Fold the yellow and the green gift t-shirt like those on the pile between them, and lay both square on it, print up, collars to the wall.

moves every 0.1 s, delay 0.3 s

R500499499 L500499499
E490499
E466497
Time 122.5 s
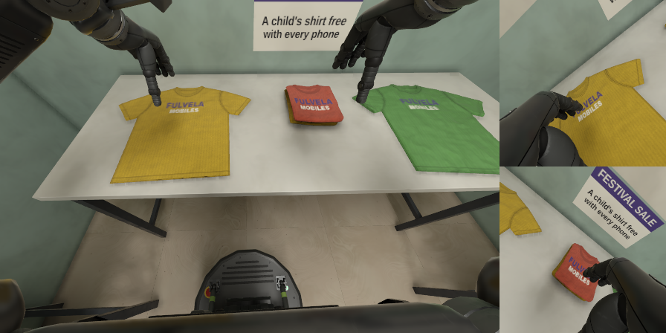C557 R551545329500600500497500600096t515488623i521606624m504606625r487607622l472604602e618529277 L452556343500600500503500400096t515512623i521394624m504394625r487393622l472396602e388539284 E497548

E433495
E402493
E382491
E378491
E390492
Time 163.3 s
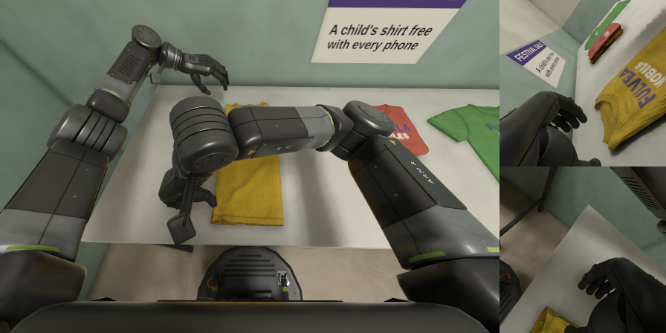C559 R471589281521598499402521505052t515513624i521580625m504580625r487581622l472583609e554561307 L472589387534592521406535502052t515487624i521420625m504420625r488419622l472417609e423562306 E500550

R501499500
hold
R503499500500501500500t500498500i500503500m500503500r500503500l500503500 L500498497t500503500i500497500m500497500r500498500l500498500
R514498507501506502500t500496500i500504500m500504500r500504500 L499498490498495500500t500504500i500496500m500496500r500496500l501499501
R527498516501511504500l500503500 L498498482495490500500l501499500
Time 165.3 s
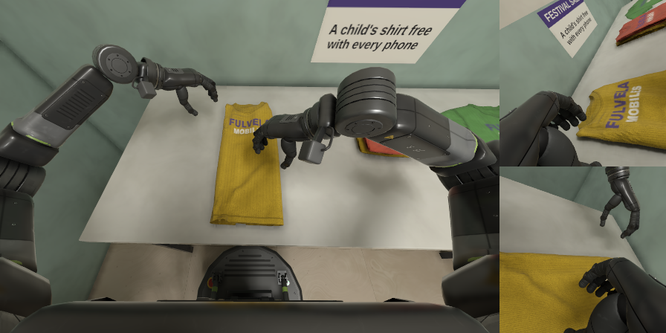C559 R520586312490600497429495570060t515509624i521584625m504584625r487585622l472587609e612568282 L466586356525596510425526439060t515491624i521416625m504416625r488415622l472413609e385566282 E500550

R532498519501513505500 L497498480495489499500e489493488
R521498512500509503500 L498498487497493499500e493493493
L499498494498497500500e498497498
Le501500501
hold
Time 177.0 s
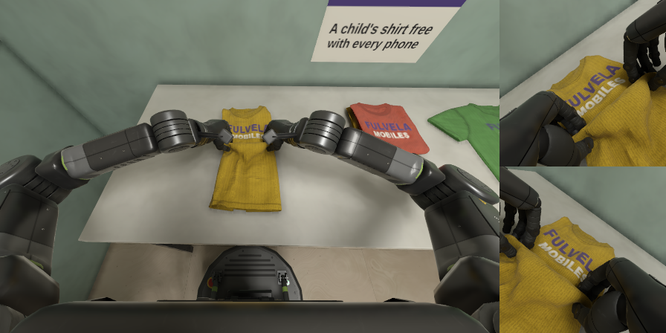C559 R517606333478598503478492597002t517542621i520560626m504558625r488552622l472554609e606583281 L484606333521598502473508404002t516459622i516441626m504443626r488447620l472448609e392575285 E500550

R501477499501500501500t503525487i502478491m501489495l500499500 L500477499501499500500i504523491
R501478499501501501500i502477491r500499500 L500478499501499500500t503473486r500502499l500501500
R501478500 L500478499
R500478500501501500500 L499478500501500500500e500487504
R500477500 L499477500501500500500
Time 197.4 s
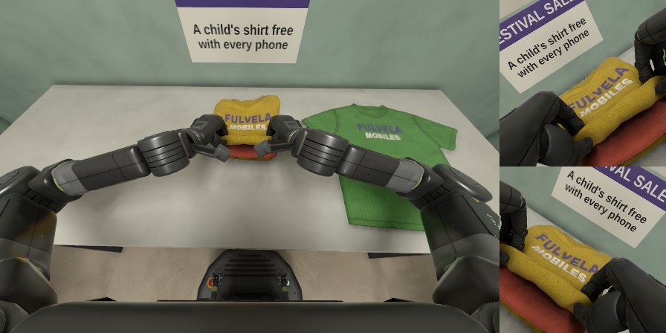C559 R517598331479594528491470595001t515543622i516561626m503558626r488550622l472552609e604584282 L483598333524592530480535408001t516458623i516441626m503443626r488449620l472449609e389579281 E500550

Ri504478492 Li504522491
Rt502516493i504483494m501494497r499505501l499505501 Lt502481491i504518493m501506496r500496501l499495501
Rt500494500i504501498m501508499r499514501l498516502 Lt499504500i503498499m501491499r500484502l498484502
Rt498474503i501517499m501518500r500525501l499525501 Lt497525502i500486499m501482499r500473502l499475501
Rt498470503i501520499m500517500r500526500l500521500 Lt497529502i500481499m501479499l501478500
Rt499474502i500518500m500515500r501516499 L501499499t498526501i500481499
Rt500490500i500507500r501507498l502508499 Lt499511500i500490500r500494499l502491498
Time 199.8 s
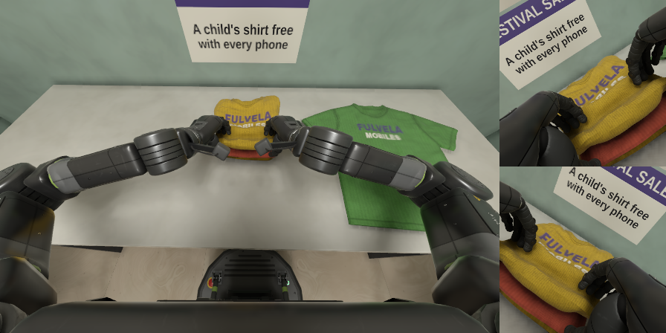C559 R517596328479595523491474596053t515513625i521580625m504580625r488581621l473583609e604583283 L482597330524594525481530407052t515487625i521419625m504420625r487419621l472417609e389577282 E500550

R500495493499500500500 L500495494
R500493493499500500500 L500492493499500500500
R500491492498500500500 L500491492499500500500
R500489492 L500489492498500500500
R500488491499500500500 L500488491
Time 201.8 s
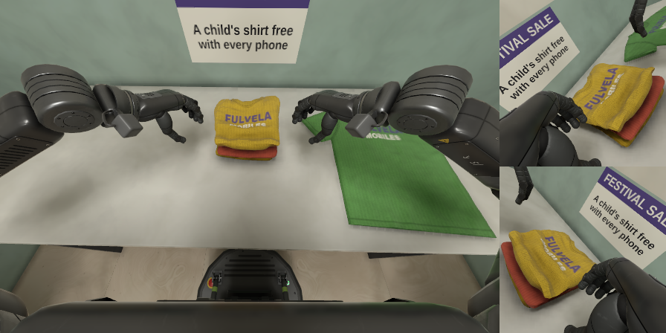C559 R541578326479597514445477580052t515513625i521580625m504581625r488581621l473583609e627566263 L459578328521597514440524424052t515487625i521419625m504420625r487419621l472417609e371559263 E500550

hold
hold
hold
L497503513502506500500
L494507528504512500500
L493509536505516500500
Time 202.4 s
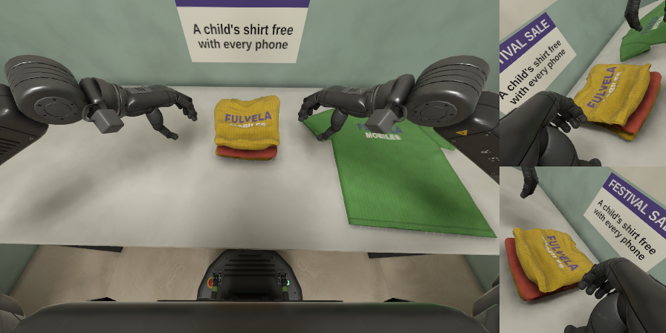C559 R542578326480597514444477579052t515513625i521580625m504581625r488581621l473583609e628565262 L458578329521597514437524426052t515487625i521419625m504420625r487419621l472417609e370558262 E500550

L493509536505516500500
L493509535506516500500
L493509534506515500500
L492508534506515500500
L492508535506515501500
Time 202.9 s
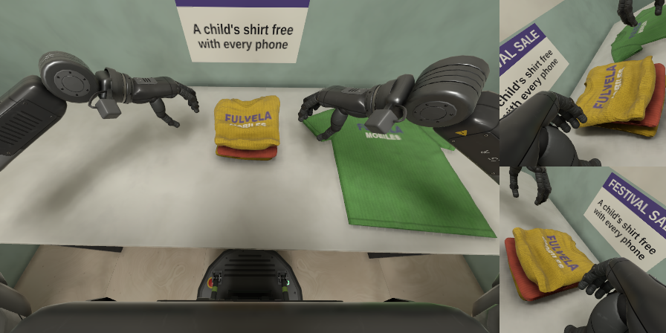C559 R541578326480597514444477579052t515513625i521580625m504581625r488581621l473583609e628565261 L455583347526595515420530448052t515487625i521419625m504420625r487419621l472417609e375564270 E500550

L493509535506516501500
L493509536506516501500e528504531
L492509536506516500500e531500532
L492508535506515500500
L493508532505514500500
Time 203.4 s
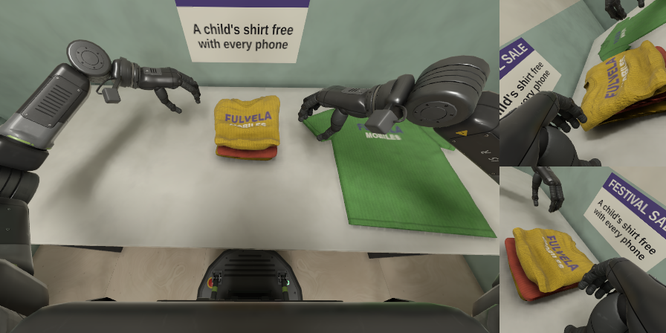C559 R541578326480597514444477579052t515513625i521580625m504581625r488581621l473583609e628565261 L452588366530594516409533475052t515487625i521419625m504420625r487419621l472417609e387569283 E500550

L494507529505512501500
L495505522504509501500
L497502511502505501500
hold
hold
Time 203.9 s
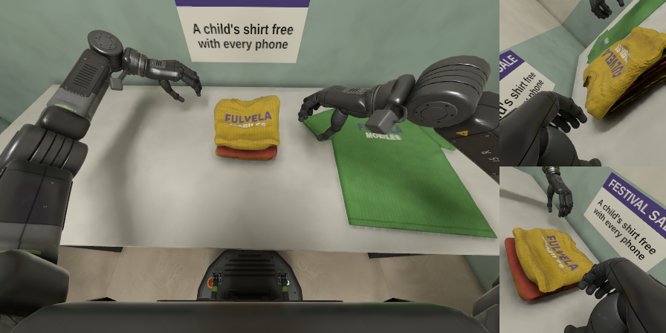C559 R541578326480597514444477579052t515513625i521580625m504581625r488581621l473583609e628565261 L450592380534593516406535497052t515487625i521419625m504420625r487419621l472417609e406565299 E500550

hold
hold
hold
hold
L499499499
hold
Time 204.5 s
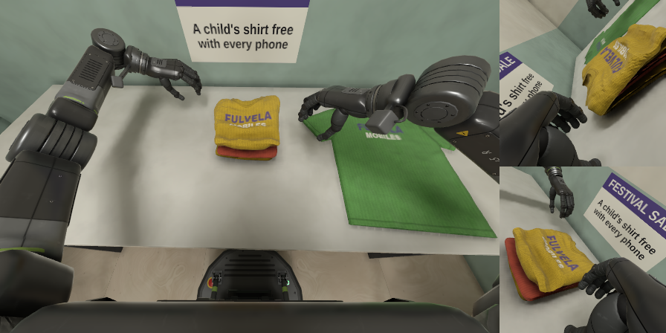C559 R541578326480597514444477579052t515513625i521580625m504581625r488581621l473583609e628565261 L449592381533593516406534498052t515487625i521419625m504420625r487419621l472417609e408563300 E500550

hold
hold
L507499494500501494500t500495500i500504500m500504500r500504500l500504500
L514499490500501489500t500491499m500502500
L516499488500501487500t500498500i500502500r500502500l500501500
L517497489500501486500t500495500i500503500m500502500r500501500l500501500
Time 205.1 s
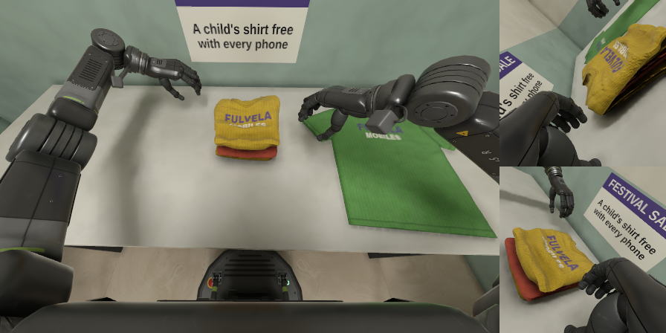C559 R541578326480597514444477579052t515513625i521580625m504581625r488581621l473583609e628565261 L450592380536592516407537499051t515486625i521420626m504421625r487420621l472418609e408564300 E500550

L517498489500502486500t500502500i500501500
L518499489500502486500t500501500
L517499489500502487500
L517499489499502488500
L513502493500501492500e503510497
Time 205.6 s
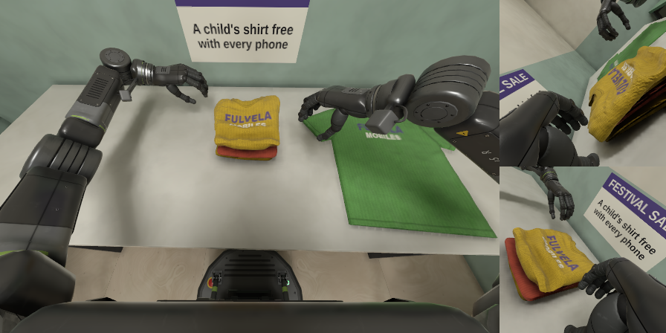C559 R541578326480597514444477579052t515513625i521580625m504581625r488581621l473583609e628565261 L461591374559579514420560501043t515482624i521424626m504424625r488423621l472421609e406575296 E500550

L510505498500500496500e503504500
L507506500
L506507500
L506506501
L505506501
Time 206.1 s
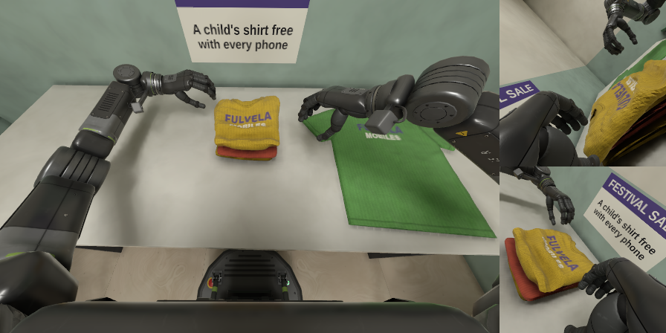C559 R541578326480597514444477579052t515513625i521580625m504581625r488581621l473583609e628565261 L467593372567573513426567501043t515482624i521424626m504424625r488423621l472421609e407580294 E500550

L503503500
hold
hold
hold
hold
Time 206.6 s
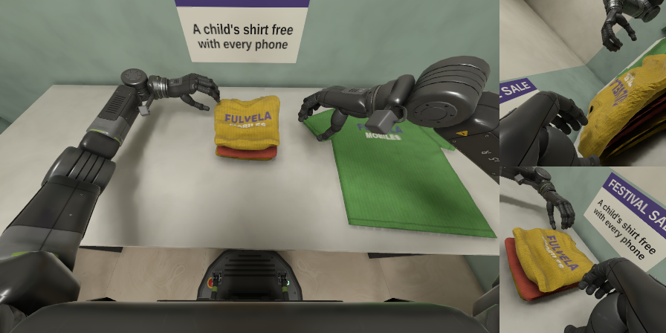C559 R541578326480597514444477579052t515513625i521580625m504581625r488581621l473583609e628565261 L469596373567573513426567501043t515482624i521424626m504424625r488423621l472421609e409581295 E500550

L502502499
L503504500
L504506500
L503506500
L503506500500500501500
L503505501
L504504500
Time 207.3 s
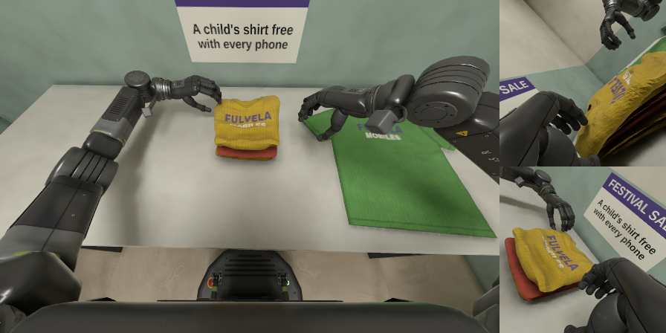C559 R541578326480597514444477579052t515513625i521580625m504581625r488581621l473583609e628565261 L470599373567573513426567501043t515482624i521424626m504424625r488423621l472421609e410582295 E500550

L505503499
L505502499
L505501499
L503501499
hold
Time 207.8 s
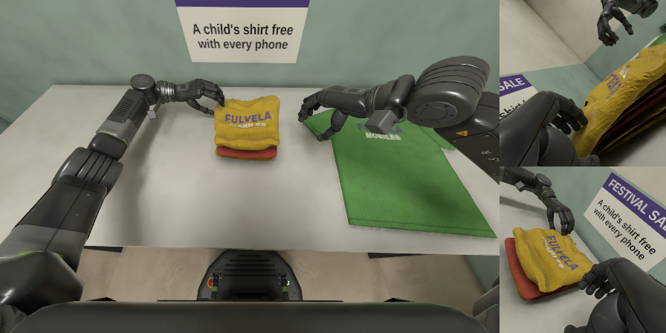C559 R541578326480597514444477579052t515513625i521580625m504581625r488581621l473583609e628565261 L472601373566574513425567501043t515482624i521424626m504424625r488423621l472421609e412582296 E500550

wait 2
Lt500495500i500505500m500504500r500505500l500505500
hold
Li500505500m500504500r500505500l500505500
Lt500496500i500506500m500504500r500505500l500505500
Lt500496500i500506500m500504500r500505500l500505500
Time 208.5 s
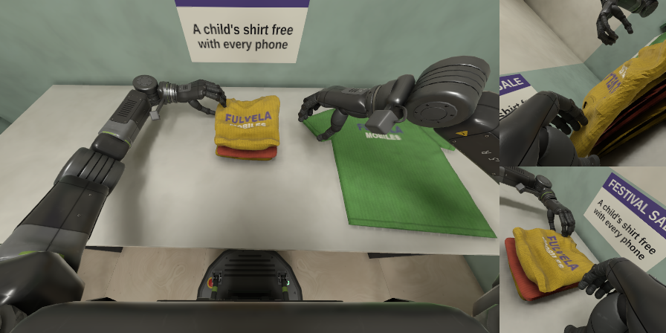C559 R541578326480597514444477579052t515513625i521580625m504581625r488581621l473583609e628565261 L473601374566574513425567501039t515480624i521426626m504426625r488425622l472424609e412583296 E500550

Lt500496500i500506500m500504500r500505500l500505500
Lt500496500i500506500m500504500r500505500l500505500
Lt500496500i500507499m500504500r500505500l500505500
Lt500495500i500507499m500504500r500505500l500506500
Lt500495500i500507499m500504500r500505500l500506500
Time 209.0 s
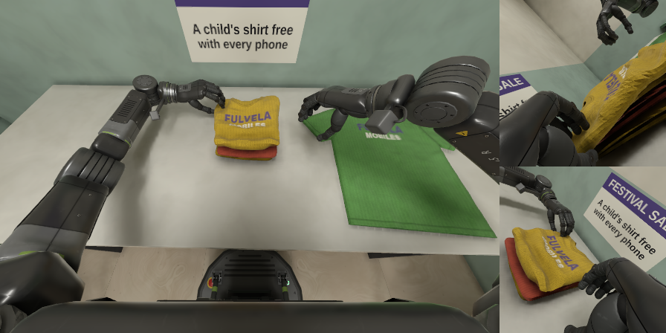C559 R541578326480597514444477579052t515513625i521580625m504581625r488581621l473583609e628565261 L473601374566574513425567501026t515474624i521433626m504432625r488433621l472431609e412583296 E500550

Lt500495500m500504500r500505500l501506500
Lt500495500i500505500m500504500r500505500l501506500
Lt500495500i500505500m500505500r500505500l500506500
Lt500495500i500506500m500505500r500505500l500506500
Lt500495500i500507499m500505500r500505500l500506500
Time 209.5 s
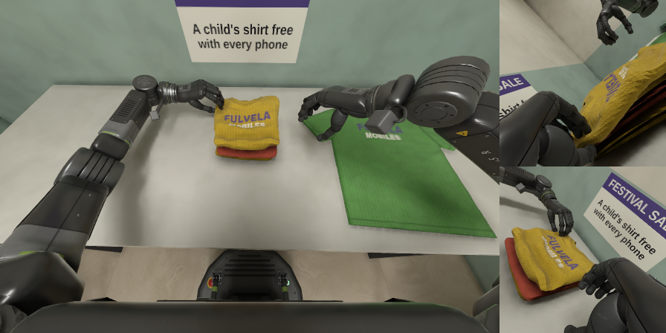C559 R541578326480597514444477579052t515513625i521580625m504581625r488581621l473583609e628565261 L473601374566574513425567501011t515467625i521441626m504439625r488442622l473441609e412583296 E500550

Lt500494500i500508499m500505500r500505500l500506500
Lt499494500m500505500r500505500
Lt499492499i500504498m500506499r500505500
Lt499495498m500507499
Li500502499m500507499
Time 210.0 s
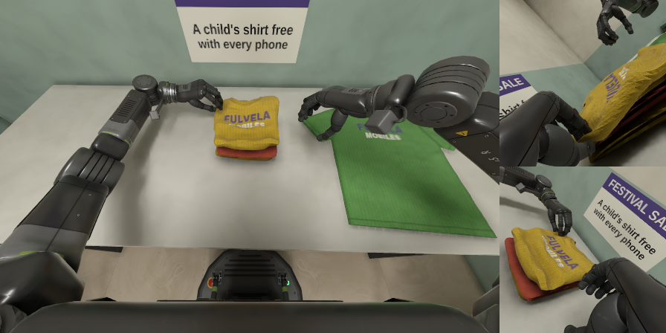C559 R541578326480597514444477579052t515513625i521580625m504581625r488581621l473583609e628565261 L473601374566574513426567501003t516463626i521445627m504445626r487449622l472450610e412583296 E500550

Lt500491497i500507498m500503498
Lt501483495i500509497m500503497
Lt501477493i499512496m500504497
Lt501475492i498514495m500506497
hold
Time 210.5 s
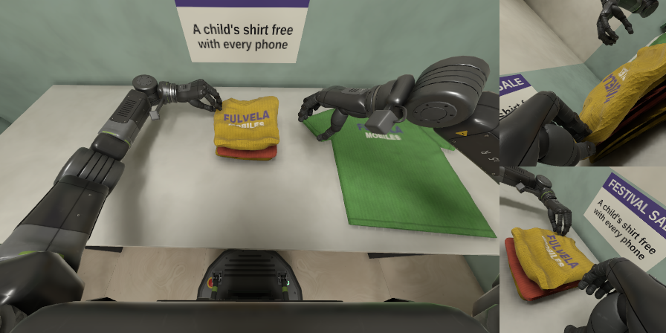C559 R541578326480597514444477579052t515513625i521580625m504581625r488581621l473583609e628565261 L473601374566574513426567501002t516465626i521448626m504448626r487453622l472451610e412583296 E500550

Lt501476491
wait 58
L502497499
L503495499
L504493500
L504493500
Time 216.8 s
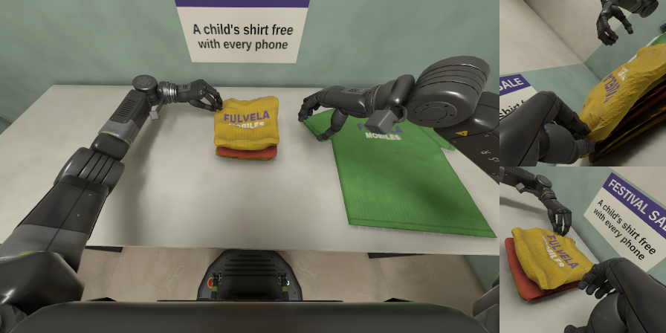C559 R541578326480597514444477579052t515513625i521580625m504581625r488581621l473583609e628565261 L473601374566574513425567501001t515462626i520446627m503447626r487453622l472451610e412583296 E500550

L505494499500501499500
L506495498
L506495499
L506495499
L506496499
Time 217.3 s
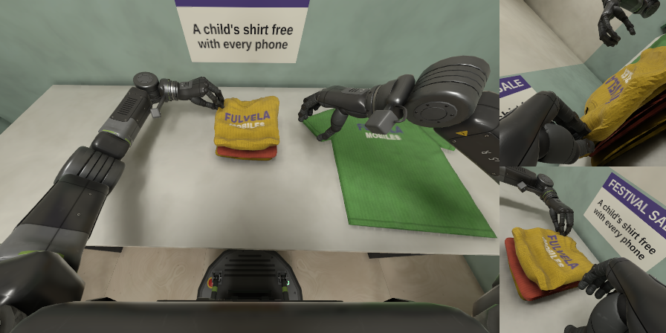C559 R541578326480597514444477579052t515513625i521580625m504581625r488581621l473583609e628565261 L476599373567573512426567502001t515462626i520446627m503447626r487453622l472451610e413582296 E500550

L507497499
L507497499
L507498499
L506498499
L506499499
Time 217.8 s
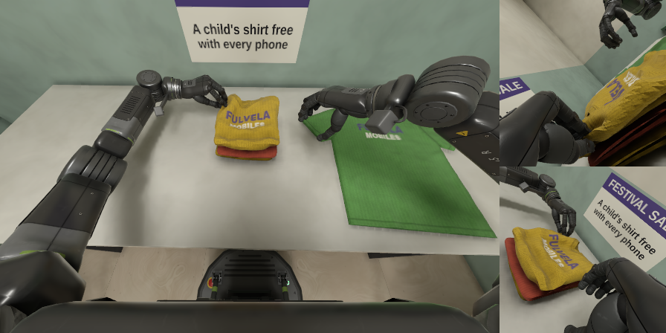C559 R541578326480597514444477579052t515513625i521580625m504581625r488581621l473583609e628565261 L479597373567573512426567502001t515462626i520446627m503447626r487453622l472451610e414582297 E500550

L507499498
L507499498
L507499499
L506499499
L504499499
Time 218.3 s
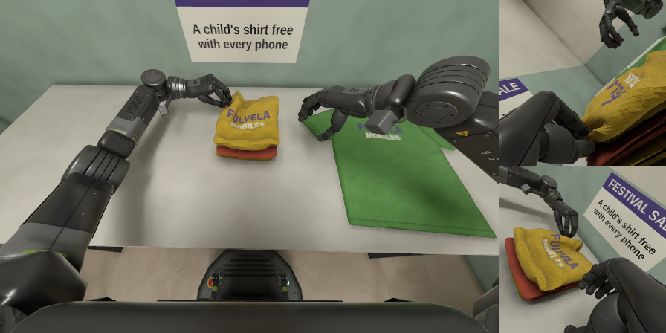C559 R541578326480597514444477579052t515513625i521580625m504581625r488581621l473583609e628565261 L483597373567573512426567502001t515462626i520446627m503447626r487453622l472451610e415583297 E500550

hold
hold
hold
hold
hold
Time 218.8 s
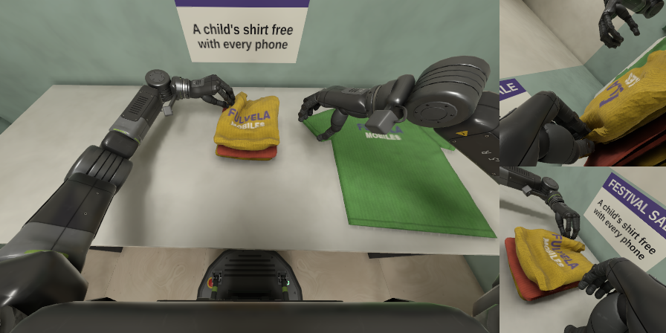C559 R541578326480597514444477579052t515513625i521580625m504581625r488581621l473583609e628565261 L485597373567573512426567502001t515462626i520446627m503447626r487453622l472451610e416583297 E500550

hold
Lt502480492i501513495m501505497r500498500l500498500
Lt501493497i501502499m501496499r499490501l499491501
Lt500508498i501490499m501490498r500485500l499480501
Lt499513499i499486499m500489499r500484500l500479500
Lt499515499i500486498m500487499r501490499l501486499
Lt500509500i500492499m500492500r500492500l501495499
Lt500503500i500497500m500496500r500495500
Lm500500501
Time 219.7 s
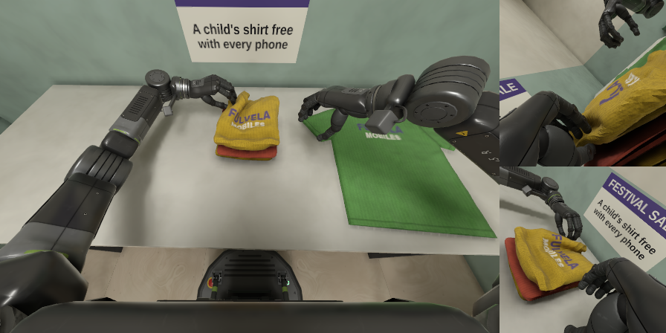C559 R541578326480597514444477579052t515513625i521580625m504581625r488581621l473583609e628565261 L485597373567573512426567502027t515474624i521432625m504432625r488435622l472429610e416583297 E500550

hold
L499499499
hold
L498499499
L498499499t500501501
L497499499
L497499499
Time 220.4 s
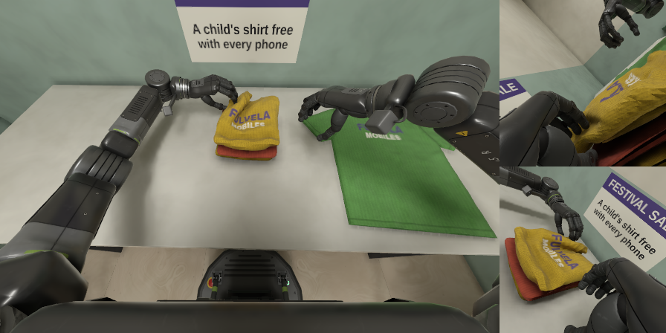C559 R541578326480597514444477579052t515513625i521580625m504581625r488581621l473583609e628565261 L484597373567573512426567502029t515475624i521431625m504431625r487431622l472429610e416583297 E500550

L496498499
L496498499
L495497499t500501500
L495497499
L493496499
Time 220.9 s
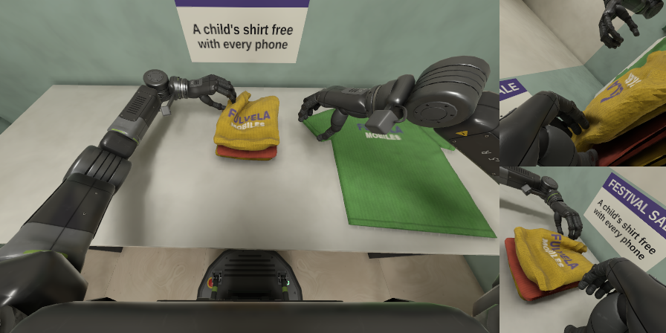C559 R541578326480597514444477579052t515513625i521580625m504581625r488581621l473583609e628565261 L483597373567573512426567502029t515475625i521431625m504431625r487430622l472429610e416583297 E500550

L492496499
L490496499t500499500
L488495499e493494500
L486494499e492493499
L485492499
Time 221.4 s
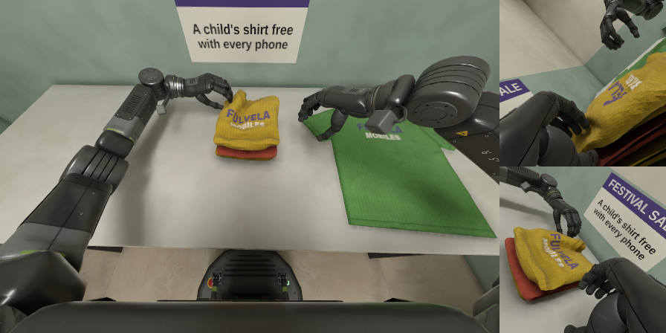C559 R541578326480597514444477579052t515513625i521580625m504581625r488581621l473583609e628565261 L479596373567573512426567502029t515475625i521431625m504431625r487430622l472429610e414582297 E500550

L484491499
L482490499
L482490499
L481489499
L482490499
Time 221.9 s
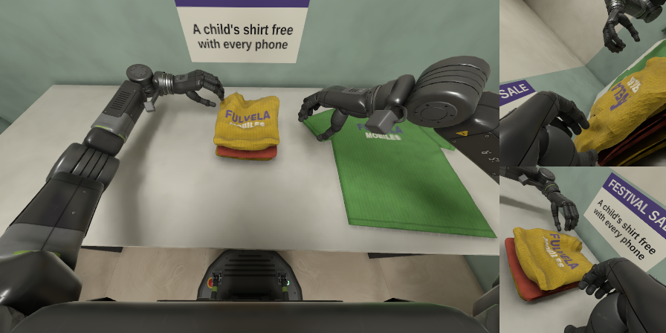C559 R541578326480597514444477579052t515513625i521580625m504581625r488581621l473583609e628565261 L471592374567573512426567502029t515475625i521431625m504431625r487430622l472429610e410579296 E500550

L486492498
hold
L498498499
hold
hold
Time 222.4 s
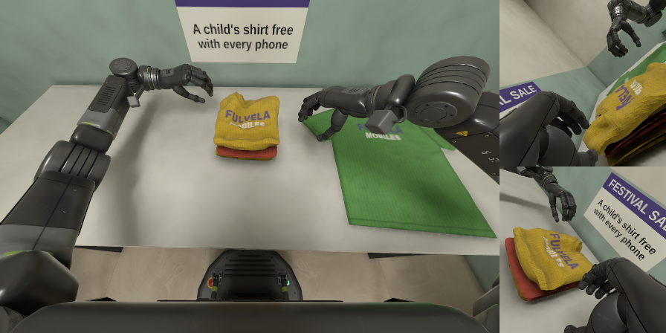C559 R541578326480597514444477579052t515513625i521580625m504581625r488581621l473583609e628565261 L464589374567573512426567502029t515475625i521431625m504431625r487430622l472429610e408577296 E500550

R492499488500493498500t500497500i500503500m500503500r500503500l500503500 L503491502501499505500t500502500i500498500m500498500r500498500l500498500
R484500476499486495500l500504500 L506483504502499510500t500508500i500493500m500493500r500493500l501493500
R480500470499483493500i500503500m500503500r500503500 L507479505502499512500t500513500i500488500m500487500r500489500l501488500
R480501470499483493500 L507481505501498511500t500513500i500488500m500487500r500488500l500488500
R479501470499483494500 L509482506502498511500i500492500
R478502471498484494500 L513483506502499512500
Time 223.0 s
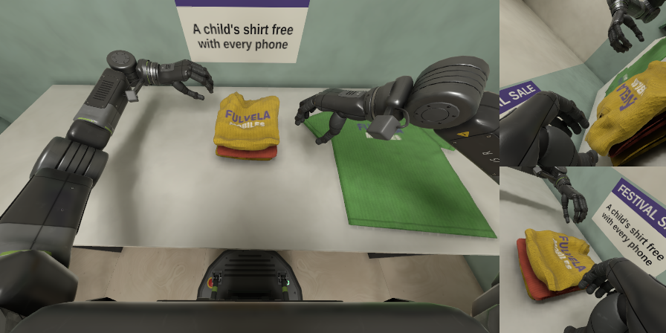C559 R536578318483598510431481570058t515510625i521583625m504583625r488584621l473587609e626565264 L466584375558580514419559502043t515482625i521424625m504424626r487424622l473421610e408572298 E500550

R477503471498485495500 L518485505502499512500
R474505470499485495500 L524487505502498512500r500499500
R472506469499485496500 L528490505502498512500e515481510
R471506469499485496500 L531492505502498512500e519480511
R471506469499485496500 L532492506502498512500e523481510
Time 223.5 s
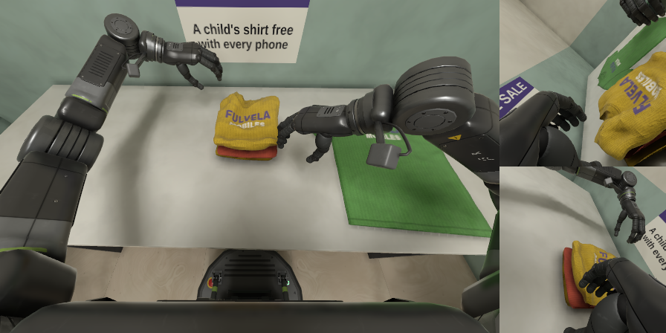C559 R526580305491599505414490550059t515510625i521584625m504584625r488584621l473587609e620566274 L472577378542589518410543501059t515490625i521416625m504416626r487416622l472414610e412563302 E500550

R471506469499485496500 L532492505502498511500e526482510
R471507470499486496500 L532492505503498511500e528481510
R473506472499487497500 L529493505503498511500
R483503481499491498500 L519495503502499507500
R493500492
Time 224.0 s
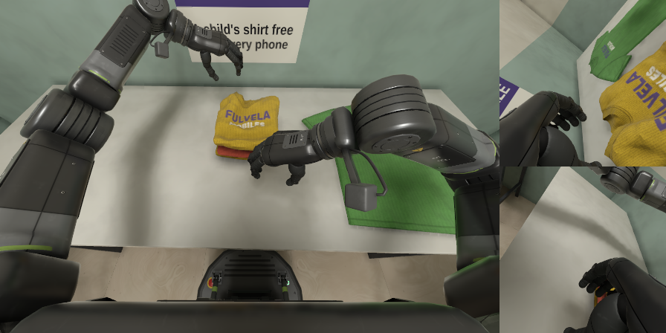C559 R511584290498600501403497525059t515510625i521584625m504584625r488584621l473587609e606568288 L487574382522595522403523499059t515490625i521416625m504416626r487416622l472414610e424553307 E500550

hold
L499499498500500500500
hold
hold
hold
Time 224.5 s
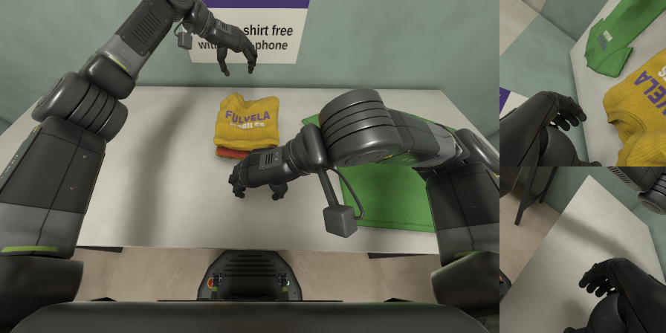C559 R506585284500600500401500515059t515510625i521584625m504584625r488584621l473587609e600568292 L494573383514596524401514498059t515490625i521416625m504416626r487416622l472414610e429550308 E500550

B500495499
B500485498
B501474496
B501464494
B501456493
B501448492
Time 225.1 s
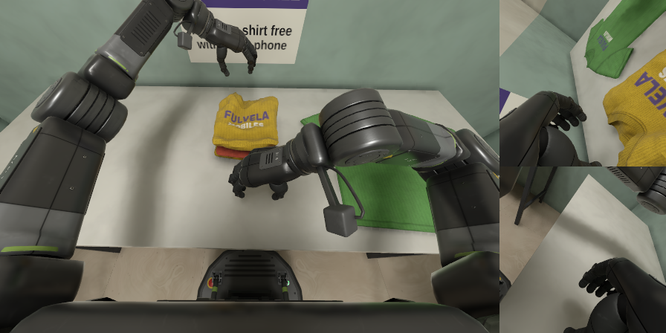C559 R506585284501600500401501515059t515510625i521584625m504584625r488584621l473587609e602568292 L494573383514596524401515498059t515490625i521416625m504416626r487416622l472414610e431550309 E500550

B502443491
B502438490
B501437490
B501437490
R500499498 B502439490
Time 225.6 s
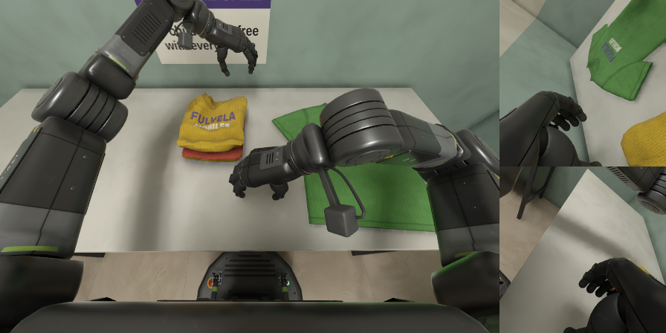C559 R506585284500600500401500515059t515510625i521584625m504584625r488584621l473587609e600568292 L494573383514596524401514498059t515490625i521416625m504416626r487416622l472414610e429550308 E500550

B502442491
B501446491
B501453493
B501462494
B501471495
